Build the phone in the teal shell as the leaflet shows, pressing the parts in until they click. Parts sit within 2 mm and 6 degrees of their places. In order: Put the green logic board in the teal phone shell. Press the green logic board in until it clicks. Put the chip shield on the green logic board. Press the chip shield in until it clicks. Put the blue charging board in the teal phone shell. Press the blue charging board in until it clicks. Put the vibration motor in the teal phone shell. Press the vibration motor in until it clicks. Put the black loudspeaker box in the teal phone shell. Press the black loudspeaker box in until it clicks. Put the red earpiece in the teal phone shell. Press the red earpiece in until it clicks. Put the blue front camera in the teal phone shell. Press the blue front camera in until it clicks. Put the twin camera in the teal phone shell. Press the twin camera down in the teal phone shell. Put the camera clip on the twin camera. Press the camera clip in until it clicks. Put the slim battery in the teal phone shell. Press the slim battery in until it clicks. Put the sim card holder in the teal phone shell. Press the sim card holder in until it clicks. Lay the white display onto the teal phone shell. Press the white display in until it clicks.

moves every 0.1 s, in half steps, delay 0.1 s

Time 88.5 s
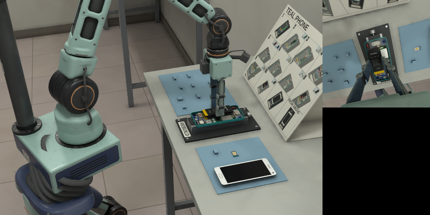C532 R530700562500600500522500402037e460578551

hold
hold
R499500501500500500510
R500500500500500500506
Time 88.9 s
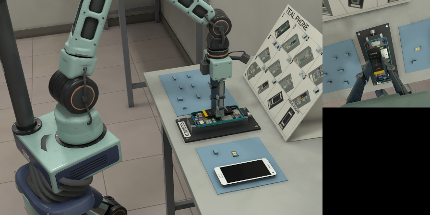C532 R530700562500600500522500402037e460578551

R500500500
hold
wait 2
R500496500
R500494500500500500466
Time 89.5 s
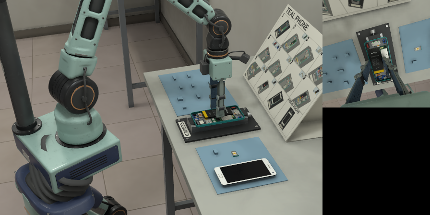C532 R530700562500600500522500402043e460578551

hold
R500502500501502501500
R501504499
R501504499500500500500
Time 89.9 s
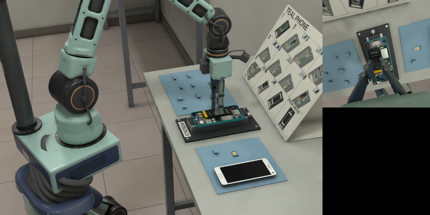C532 R530700562500600500521500402012e460578551

R501506501
R500510503
R500512500
R499512499
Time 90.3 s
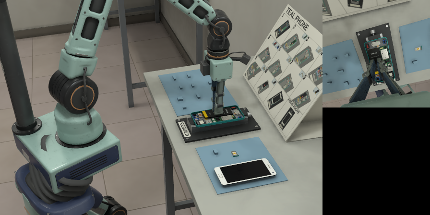C532 R530701562500600500521500402008e461579551

R500516500
R500520500
hold
hold
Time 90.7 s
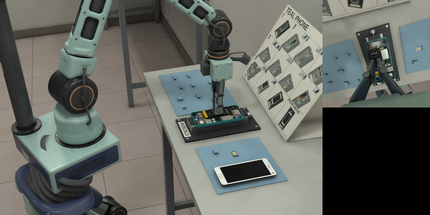C532 R530701562500600501521501402008e461579551

R499504499
R499490499
R497484500
R499482501
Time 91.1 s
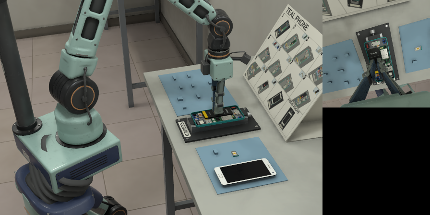C532 R530699562499600500521500402008e460578551

R501488501
R501490499
hold
R500498500
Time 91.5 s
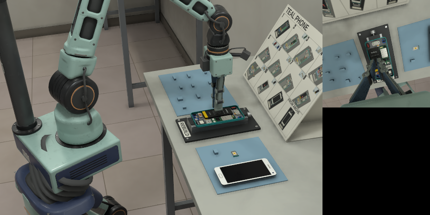C532 R530697562500600500521500402008e459577550

hold
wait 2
R527508505500500500491
R549516512
R536514510
